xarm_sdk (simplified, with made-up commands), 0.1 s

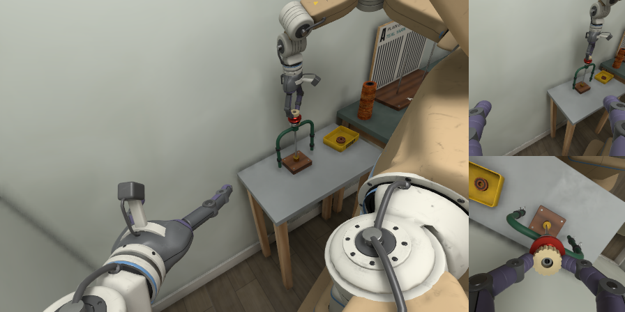R 458 -220 265, 0 0 -100, -12 99 0, 27, tips 0 -22 146, 0 22 146. L 309 331 479, 60 -69 -40, -75 -66 1, 126, tips 0 75 146, 0 -74 147. Base. Camera 29 421 779, 59 -46 -66, -73 -66 -19
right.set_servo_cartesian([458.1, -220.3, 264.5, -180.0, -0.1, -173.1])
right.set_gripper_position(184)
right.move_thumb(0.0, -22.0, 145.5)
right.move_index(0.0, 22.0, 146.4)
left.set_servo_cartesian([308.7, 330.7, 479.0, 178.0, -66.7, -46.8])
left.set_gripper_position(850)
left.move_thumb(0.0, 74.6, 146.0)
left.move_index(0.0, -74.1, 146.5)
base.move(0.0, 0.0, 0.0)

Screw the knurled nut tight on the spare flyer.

right.set_servo_cartesian([457.7, -220.2, 265.3, -179.9, -0.1, -197.7])
right.set_gripper_position(86)
right.move_thumb(0.0, -14.0, 143.0)
right.move_index(0.0, 10.4, 142.4)
left.set_servo_cartesian([308.7, 330.7, 478.9, 178.2, -66.7, -46.9])
